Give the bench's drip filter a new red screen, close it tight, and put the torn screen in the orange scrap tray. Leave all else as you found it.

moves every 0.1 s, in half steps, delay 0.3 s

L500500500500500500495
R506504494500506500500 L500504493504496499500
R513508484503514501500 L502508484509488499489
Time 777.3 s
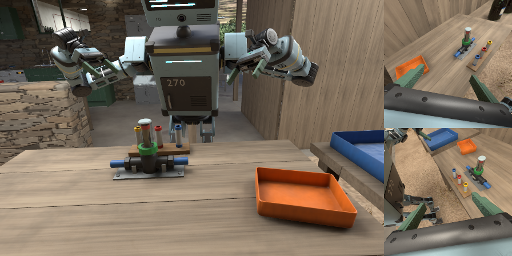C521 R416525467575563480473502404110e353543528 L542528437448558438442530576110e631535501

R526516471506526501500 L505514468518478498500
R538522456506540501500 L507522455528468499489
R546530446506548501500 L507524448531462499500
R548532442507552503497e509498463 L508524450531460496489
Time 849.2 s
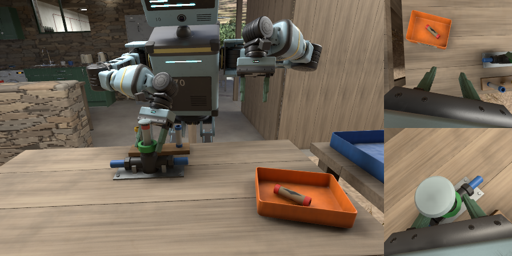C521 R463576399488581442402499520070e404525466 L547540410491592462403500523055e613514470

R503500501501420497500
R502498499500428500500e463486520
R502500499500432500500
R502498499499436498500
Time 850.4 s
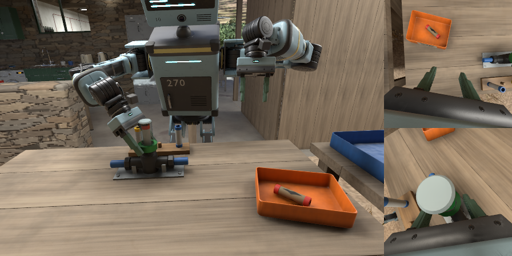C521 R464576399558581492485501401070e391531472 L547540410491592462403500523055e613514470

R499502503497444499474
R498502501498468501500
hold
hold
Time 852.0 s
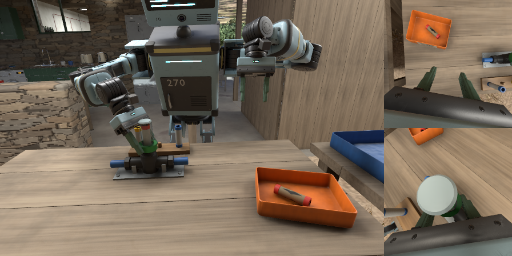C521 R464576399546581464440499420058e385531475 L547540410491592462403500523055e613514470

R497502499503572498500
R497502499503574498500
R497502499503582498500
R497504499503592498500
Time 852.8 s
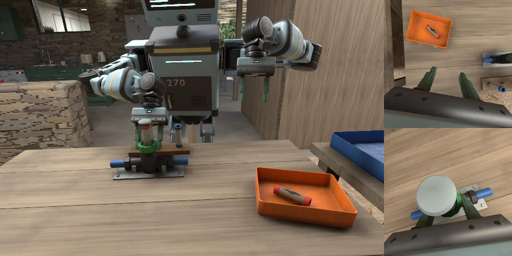C521 R463576399483581443404499527058e404533467 L547540410491592462403500523055e613514470

R498504501501588497500e597466484
R500502500501580497500
R501502502499568498500
R503502501499558498500
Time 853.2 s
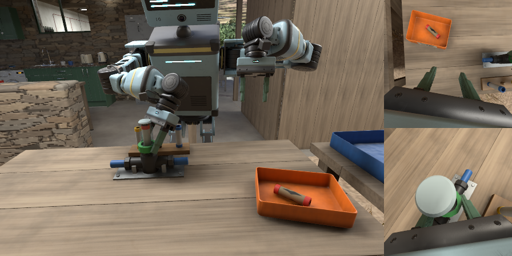C521 R462576399448581471451499587058e426527462 L547540410491592462403500523055e613515470

R503504501499542498500
R502502499499520498500
hold
hold
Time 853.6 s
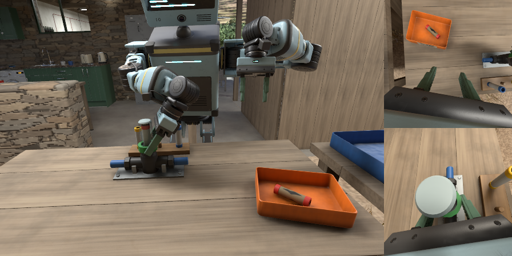C521 R462576400441580492486500599058e444526463 L547540410491592462403500523055e613514470

R503502498499498498513
hold
hold
hold
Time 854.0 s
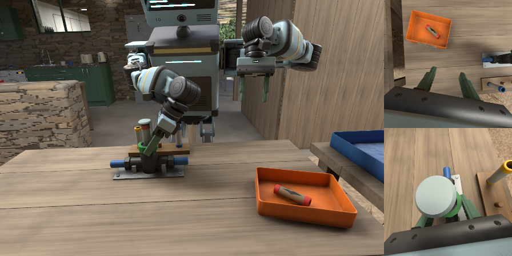C521 R462576400441581493488500599058e446526463 L547540410491592462403500523055e613514470

R500500500500498500500
R499500498500480500500
R499500498500458500500
R497502499500440500500
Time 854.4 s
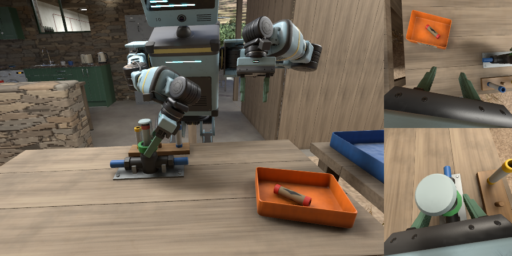C521 R463576399442581491485500599071e445526463 L547540410491592462403500523055e613514470

R497502499500428500500
R499500498500422500500
R502498499500414500500
R504500499500408500500
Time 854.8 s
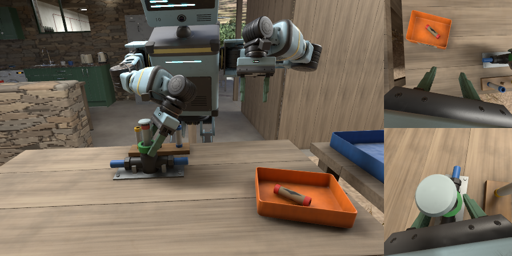C521 R462576399452581465441500581071e427527462 L547540410491592462403500523055e613515470

R503500501500404500500
R503500501502406499500
R504500499501406497500e410490535
R504500499499408498500
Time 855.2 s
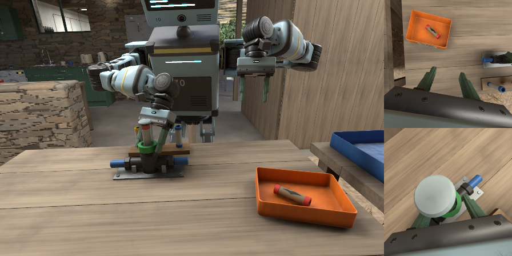C521 R463576399486581443403499523071e405526465 L547540410491592462403500523055e613515470

R502498499499418498500e444484527
R503502501500426500500
R502498499499432498500
R502498499499436498500
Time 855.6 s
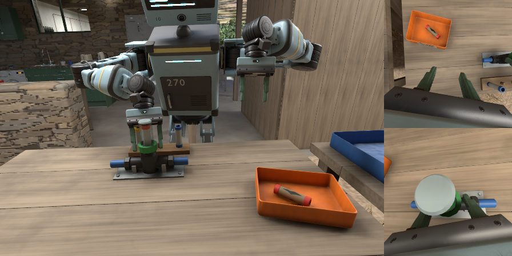C521 R463576399520581445406500465071e388523472 L547540410491592462403500523055e613514470

R500498500498440501500
R501500502498440501500
R503500501500438500500
R501500502500438500500e527530487
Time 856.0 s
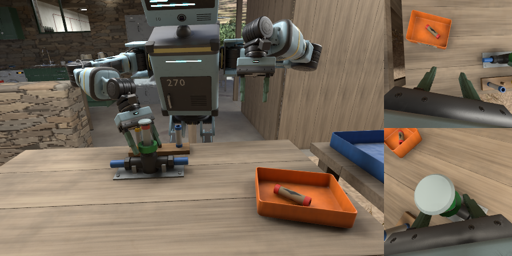C521 R464576399546581463438500422071e385524475 L547540410491592462403500523055e613514470

R501500502498434501500e542546484
R499502503498428501500e563540476
R502502503498424501500
R502502503497428499500
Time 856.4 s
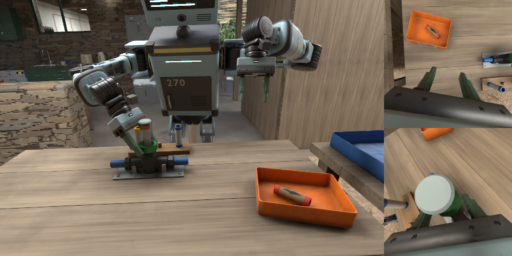C521 R464576399557581486475500403071e390531472 L547540410491592462403500523055e613514470

R500502500498440501474
R497500499498464501500
hold
R499500498500498500500
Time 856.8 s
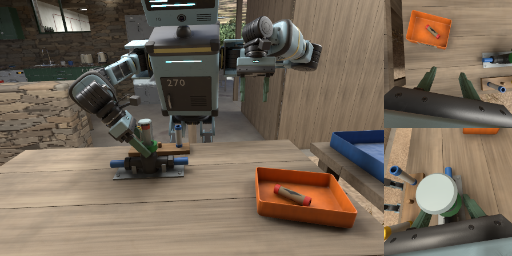C521 R464576400556581518531500405059e409530465 L547540410491592462403500523055e613514470

R499500498500502500500
R499500498498520501500
R499500498500542500500
R498500497500558500500
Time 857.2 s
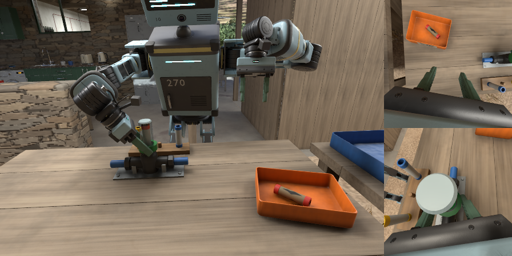C521 R464576400556581519533500405058e413529464 L547540410491592462403500523055e613514470

R498500497500570500500
R498500497500576500500
R498500497502572499500
R498500497502568499500
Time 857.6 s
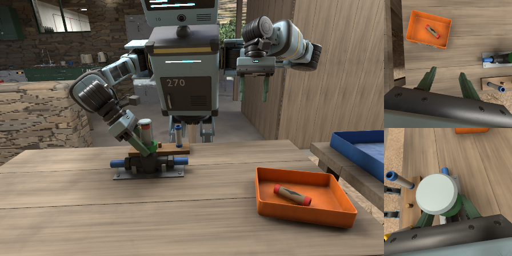C521 R464577400559581495493500400058e395533470 L547540410491592462403500523055e613514470

R499500498502566499500
R499500498502566499500e485500510
R499500498502566499500
R499500498502568499500
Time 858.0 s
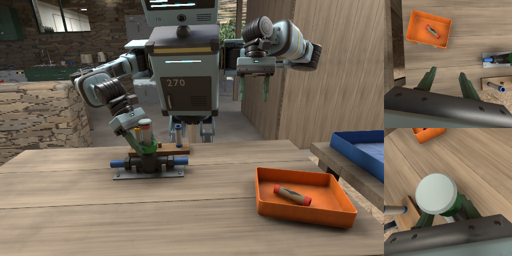C521 R464576399546581463438499421058e385531475 L547540410491592462403500523055e613514470

R499502498503572498500
R497502499503576498500
R496502498503584498500
R496502498503592498500
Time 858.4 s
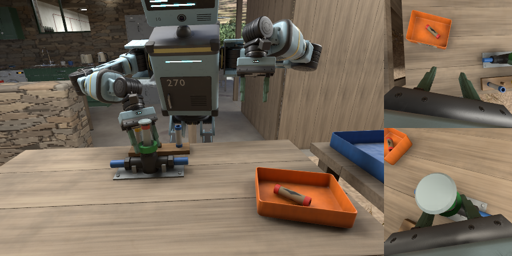C521 R464576399521581444407499464058e387532474 L547540410491592462403500523055e613514470

R496502498503596498500
R496502498502598496500
R497504499502596496500e600480470
R498504501501596497500e601450472
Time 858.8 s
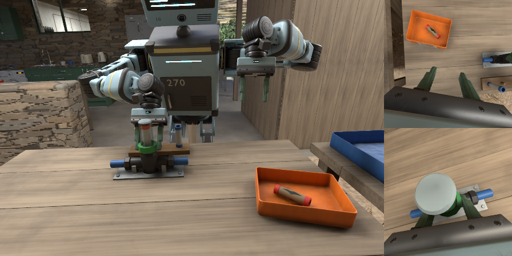C521 R463576399485581443403499523058e403534468 L547540410491592462403500523055e613514470

R497502499501590497500
R498504501501582497500e595476493
R500502500501572497500
R500502500499562498500
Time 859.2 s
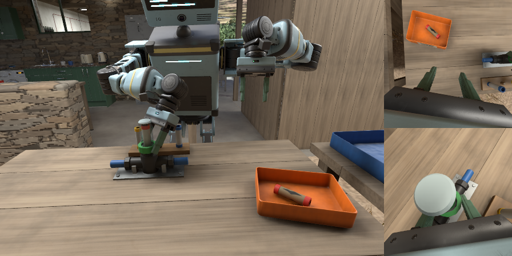C521 R463576399452581466441499581058e425528462 L547540410491592462403500523055e613514470

R500502500499546498500
R502502499499524498500
hold
R502502499499500498500
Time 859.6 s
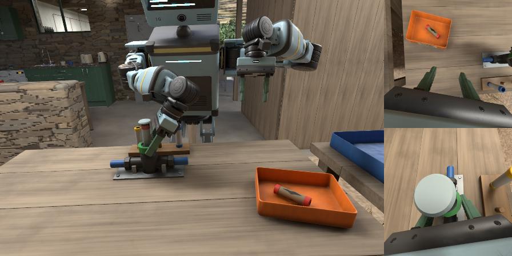C521 R463576400441581492487499599058e444526463 L547540410491592462403500523055e613514470

hold
R502502499499500498512
hold
hold
hold
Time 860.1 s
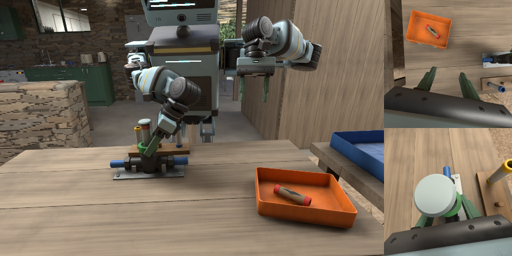C521 R463576400441581493488499599058e446525463 L547540410491592462403500523055e613514470

R499500498500492500500
R499500498500472500500
R497500499500452500500
R497500499500436500500
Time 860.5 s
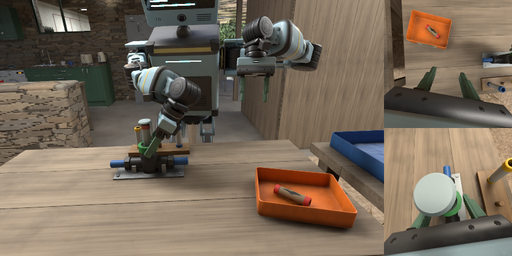C521 R463576399442581491485500599070e445526463 L547540410491592462403500523055e613514470

R499500498500428500500
R502500499500420500500
R503500498500410500500e397484510
R502500499499406498500
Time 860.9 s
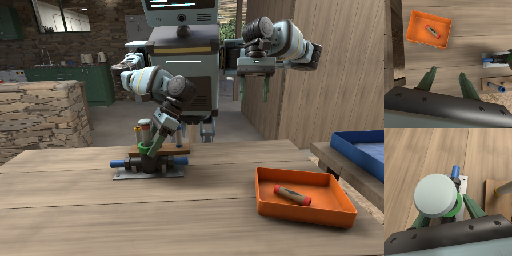C521 R462576399451581467444500583070e426526462 L547540410491592462403500523055e613514470

R503500501499406498500
R503500501500404500500
R504500499500404500500e412490534
R504500499500412500500e431484530
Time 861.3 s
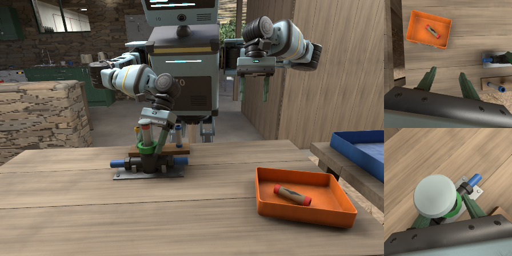C521 R463576399484581443404500527070e403523466 L547540410491592462403500523055e613514470

R503500501500422500500e450482526
R502496499499430498500
R502500499501436497500
R502500499500440500500
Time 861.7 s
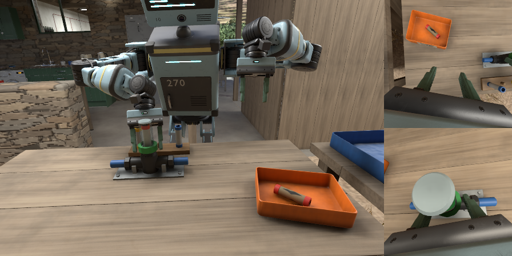C521 R464577399518581444405499468070e388520472 L547540410491592462403500523055e613514470

R501500502498442501500
R501500502498442501500
R500498500500440500500
R501500502500438500500e525546491
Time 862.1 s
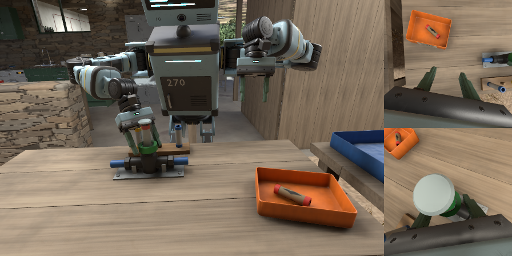C521 R464577399544581462435500424070e385522474 L547540410491592462403500523055e613514470

R501500502497436499500e541556485
R501502502498430501500e564546477
R501500502498424501500
R502506503500428500500
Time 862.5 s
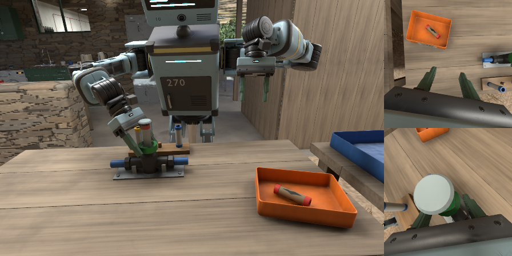C521 R464577399557581486475500403070e390530472 L547540410491592462403500523055e613514470

R500500500498440501474
R498500501498464501500
R498500501498488501500
R496502498498498501500
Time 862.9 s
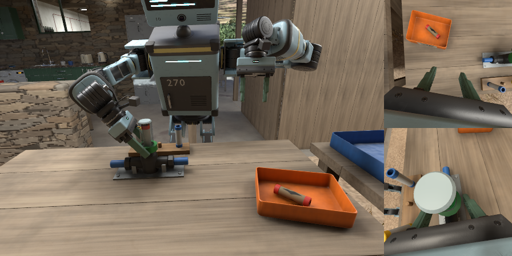C521 R464577400557581514522501403070e410530465 L547540410491592462403500523055e613514470

R496502498498502501500
R496502498498520501500
R498502497500542500500
R498502497500560500500
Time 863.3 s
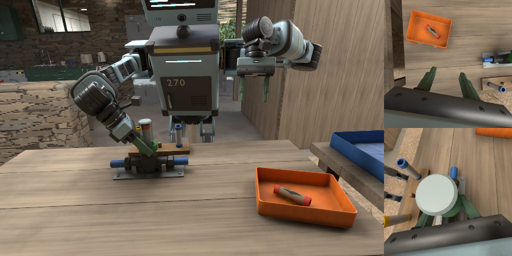C521 R464577400556581520533500405058e413529464 L547540410491592462403500523055e613514470

R497502495500570500500
R496502498501574502500
R496502498501574502500e440504532
R496502498500572500500
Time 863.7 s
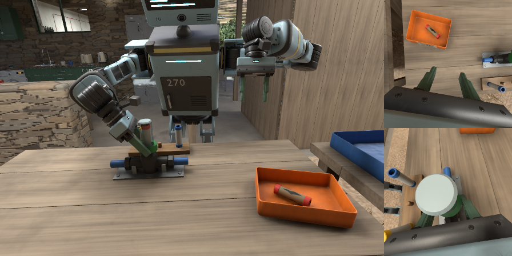C521 R464577400559581496493500400058e396533470 L547540410491592462403500523055e613514470

R496502498502570499500e472500516
R496502498502568499500
R497502499502566499500
R497502499502568499500
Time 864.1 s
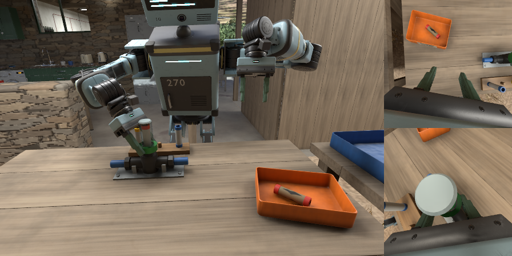C521 R464577399550581469448500415058e386533476 L547540410491592462403500523055e613514470

R497504499502572499500
R497504499502576499500
R496504501503584498500
R496504501503592498500
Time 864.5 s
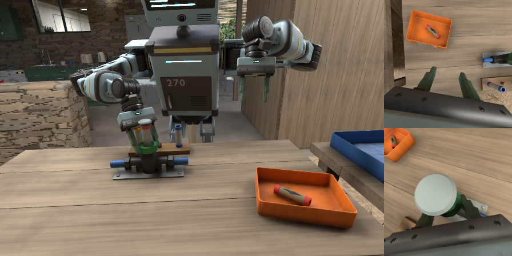C521 R464576399528581448412499452058e388533474 L547540410491592462403500523055e613514470

R496504501503596498500
R497504499503596498500
R498506501503596498500e600474470
R498506501502594499500e600448473
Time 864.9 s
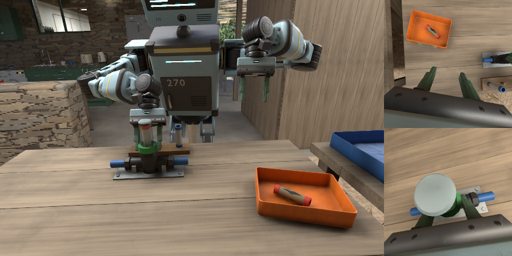C521 R463576399490580442401499516058e404536468 L547540410491592462403500523055e613514470

R498504501502588499500e598452482
R500504500501580497500
R501504502501570497500
R503504501501560497500
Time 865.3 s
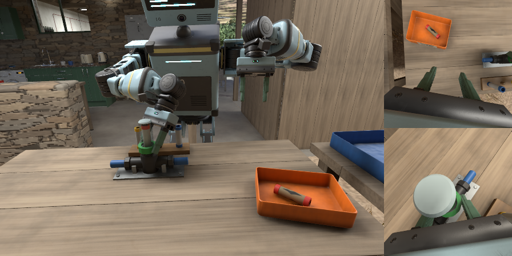C521 R463576399454581463437499577058e426528462 L547540410491592462403500523055e613514470

R503504501501544497500
R502504499501522497500
hold
hold
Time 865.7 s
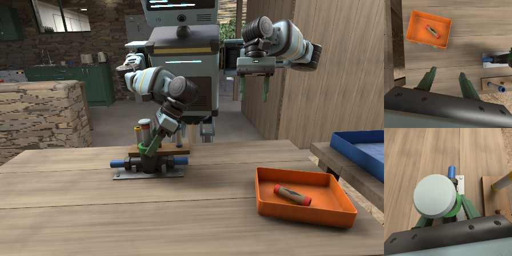C521 R462576400442580490482500598058e444527463 L547540410491592462403500523055e613514470

R503504498501498497513
hold
hold
hold
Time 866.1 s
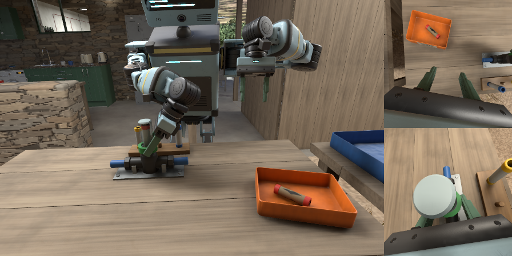C521 R462576400441581493489500599063e446526463 L547540410491592462403500523055e613514470

R500500500500498500500
R500500500500480500500
R500500500500458500500
R497500499500442500500
